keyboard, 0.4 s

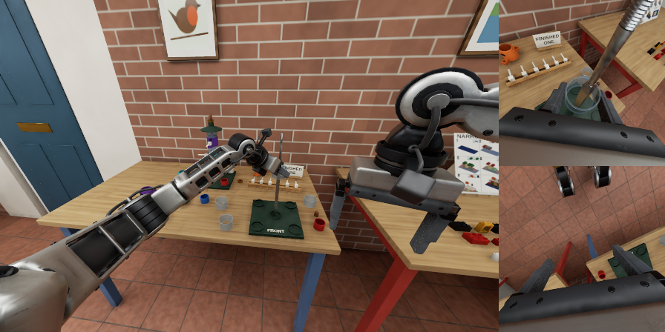R 209 222 206, 0 100 0, -92 0 40, 110. L 110 277 539, 63 62 47, 60 0 -80, 55. Base. Camera 497, 0 43 90, 100 0 0

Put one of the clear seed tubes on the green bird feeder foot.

L> f99 x4
